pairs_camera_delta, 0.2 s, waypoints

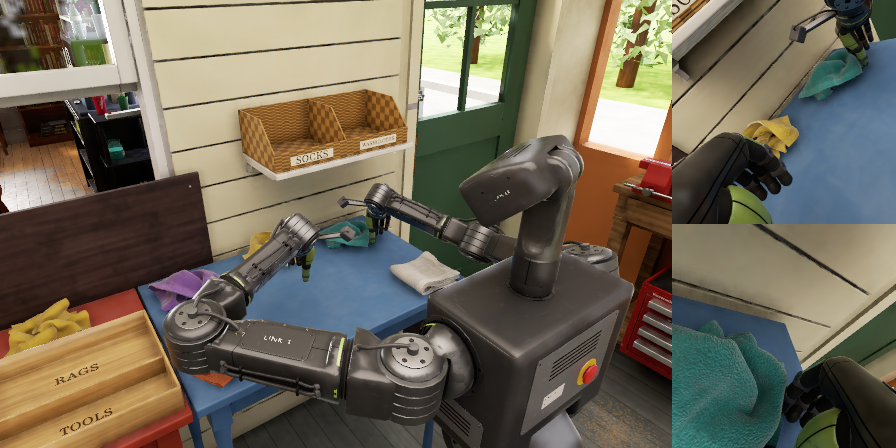R 116 37 1455, 2 84 54, 8 -54 84, 30, tips 15 25 124, 21 69 125, 4 69 125, -12 70 121, -28 72 109. L -76 108 1110, -2 79 61, 15 61 -78, 40, tips 15 -20 124, 21 -74 125, 4 -74 125, -12 -75 122, -28 -77 109. Base. Camera 1536, -2 -89 -46

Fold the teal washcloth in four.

R: position x=+0 y=+2 z=+1 grip=+1 thumb thumb_x=+0 thumb_y=-1 thumb_z=+0 index index_x=+0 index_y=+0 index_z=+0 ring ring_x=+0 ring_y=+0 ring_z=+0 little little_x=+0 little_y=-1 little_z=+0 | L: grip=+1 thumb thumb_x=+0 thumb_y=+0 thumb_z=+0 middle middle_x=+0 middle_y=+0 middle_z=+0 little little_x=+0 little_y=+0 little_z=+0 | base forward=+0 left=+0 turn_left=+0.0
